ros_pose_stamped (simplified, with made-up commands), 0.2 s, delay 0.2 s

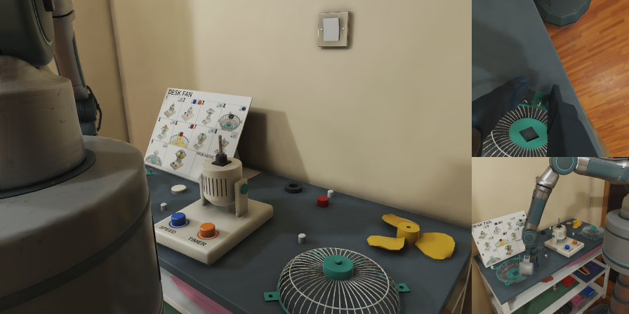R 231 541 38, 1 -1 -100, -85 53 -2, 36. Base. Camera 12 -460 464, 54 77 -33, 81 -59 -4
pose: {position: {x: 0.2314, y: 0.5406, z: 0.0375}, orientation: {x: -0.486, y: 0.874, z: -0.008, w: 0.001}}
gripper: {position: 0.0363}
base: {forward: 0.0000, left: 0.0000, turn_left: 0.000}

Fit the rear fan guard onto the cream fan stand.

pose: {position: {x: 0.2320, y: 0.5408, z: 0.0376}, orientation: {x: -0.486, y: 0.874, z: -0.008, w: 0.001}}
gripper: {position: 0.0003}
